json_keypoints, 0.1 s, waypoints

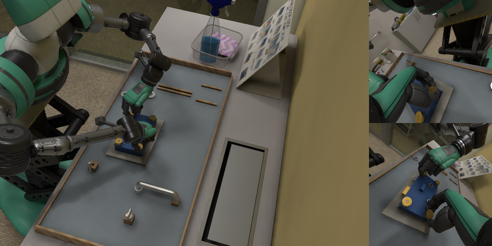R 461 -78 815, -1 0 -100, 6 100 0, 16, tips 5 30 123, 24 60 125, 4 62 125, -10 43 56, -22 42 51. L 389 65 817, 0 0 -100, 54 84 1, 13, tips 26 -32 124, 25 -61 125, 4 -60 125, -10 -43 56, -22 -42 51. Base. Camera 766 -883 1838, -13 68 -72, 96 27 8
{"right": {"points": [462.3, -78.3, 935.4, 460.4, -95.8, 815.3, 462.4, -59.7, 815.5], "thumb": [4.7, 30.1, 123.4], "index": [23.8, 60.2, 124.6], "middle": [3.7, 62.5, 125.1], "ring": [-10.1, 42.9, 56.0], "little": [-22.1, 41.9, 50.8]}, "left": {"points": [388.4, 64.9, 936.7, 398.0, 79.2, 816.8, 379.9, 51.2, 816.6], "thumb": [26.2, -32.4, 123.5], "index": [25.3, -61.4, 125.1], "middle": [3.8, -60.1, 124.6], "ring": [-9.8, -42.8, 55.8], "little": [-22.0, -41.6, 50.6]}, "base": [0.0, 0.0, 0.000]}

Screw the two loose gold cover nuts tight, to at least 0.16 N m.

{"right": {"points": [464.6, -77.4, 935.3, 463.8, -97.3, 815.4, 465.7, -58.8, 815.2], "thumb": [5.4, 30.1, 123.3], "index": [23.8, 62.2, 124.6], "middle": [3.4, 64.1, 125.0], "ring": [-10.6, 42.2, 55.9], "little": [-21.7, 41.9, 50.8]}, "left": {"points": [388.9, 64.3, 936.6, 399.0, 80.4, 816.8, 380.0, 50.4, 816.4], "thumb": [25.2, -31.4, 122.5], "index": [25.3, -63.4, 124.1], "middle": [3.3, -61.5, 123.5], "ring": [-10.0, -42.2, 56.0], "little": [-21.7, -41.6, 50.6]}, "base": [0.2, 0.2, 0.000]}
